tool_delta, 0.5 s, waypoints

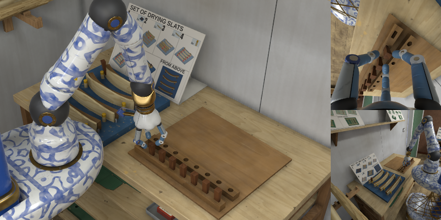R -33 1138 1333, 9 99 10, 71 -14 69, 35, tips 0 -25 146, 22 13 147, -23 13 146. Base. Camera 1240, 1 60 80, 100 -2 0

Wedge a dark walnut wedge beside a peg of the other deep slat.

R500498524499499500501t500500500i501500500m500500500 B500500500
